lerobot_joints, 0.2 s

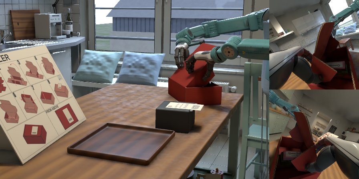R joints 82 48 -83 97 111 -28 -19, 546 -84 978, 3 48 -88, 59 70 41, 50, tips 15 15 125, 21 80 125, 4 80 125. L joints 76 51 -76 102 99 -29 -9, 541 96 978, 7 -48 -88, -63 66 -41, 51, tips 15 -14 124, 21 -80 126, 4 -80 125. Torso joints 286. Base. Camera 1079 1603 1253, -18 -96 -21, -98 18 0
{"right_j1.pos": 81.9, "right_j2.pos": 48.4, "right_j3.pos": -82.7, "right_j4.pos": 97.1, "right_j5.pos": 110.8, "right_j6.pos": -28.1, "right_j7.pos": -19.5, "right_grip.pos": 52, "right_thumb_x.pos": 15.3, "right_thumb_y.pos": 15.0, "right_thumb_z.pos": 125.0, "right_index_x.pos": 21.3, "right_index_y.pos": 80.3, "right_index_z.pos": 125.4, "right_middle_x.pos": 4.3, "right_middle_y.pos": 80.1, "right_middle_z.pos": 124.9, "left_j1.pos": 76.5, "left_j2.pos": 51.2, "left_j3.pos": -76.2, "left_j4.pos": 101.6, "left_j5.pos": 99.0, "left_j6.pos": -28.7, "left_j7.pos": -9.1, "left_grip.pos": 53, "left_thumb_x.pos": 15.0, "left_thumb_y.pos": -14.1, "left_thumb_z.pos": 124.2, "left_index_x.pos": 20.9, "left_index_y.pos": -79.9, "left_index_z.pos": 125.7, "left_middle_x.pos": 4.1, "left_middle_y.pos": -79.7, "left_middle_z.pos": 125.3, "t1.pos": 285.7, "forward.pos": 0.0, "left.pos": 0.0, "turn_left.pos": 0.0}

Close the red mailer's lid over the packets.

{"right_j1.pos": 81.8, "right_j2.pos": 48.4, "right_j3.pos": -82.7, "right_j4.pos": 97.0, "right_j5.pos": 110.7, "right_j6.pos": -27.9, "right_j7.pos": -19.5, "right_grip.pos": 50, "right_thumb_x.pos": 16.7, "right_thumb_y.pos": 17.1, "right_thumb_z.pos": 125.1, "right_index_x.pos": 21.2, "right_index_y.pos": 80.1, "right_index_z.pos": 125.4, "right_middle_x.pos": 4.4, "right_middle_y.pos": 79.6, "right_middle_z.pos": 124.9, "left_j1.pos": 76.4, "left_j2.pos": 51.1, "left_j3.pos": -76.3, "left_j4.pos": 101.5, "left_j5.pos": 98.9, "left_j6.pos": -28.5, "left_j7.pos": -9.0, "left_grip.pos": 51, "left_thumb_x.pos": 16.8, "left_thumb_y.pos": -16.6, "left_thumb_z.pos": 124.2, "left_index_x.pos": 20.9, "left_index_y.pos": -80.1, "left_index_z.pos": 125.7, "left_middle_x.pos": 4.2, "left_middle_y.pos": -79.3, "left_middle_z.pos": 125.5, "t1.pos": 285.7, "forward.pos": 0.0, "left.pos": 0.1, "turn_left.pos": 0.0}
